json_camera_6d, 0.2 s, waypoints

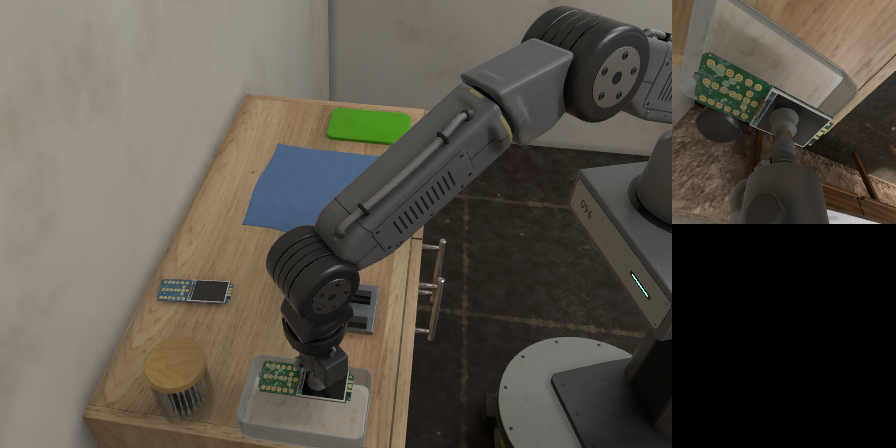R -22 191 728, 1 72 69, 81 -41 42, 0. Base. Camera 720, 0 -72 -69
{"arm": {"position": [-0.022, 0.191, 0.728], "rotation": [-0.584, -0.556, 0.591, 0.811, -0.407, 0.420], "gripper": 0.000}, "base": [0.000, 0.000, 0.000]}

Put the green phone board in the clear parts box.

{"arm": {"position": [-0.022, 0.197, 0.735], "rotation": [-0.585, -0.556, 0.591, 0.811, -0.407, 0.420], "gripper": 0.000}, "base": [0.000, 0.000, 0.000]}
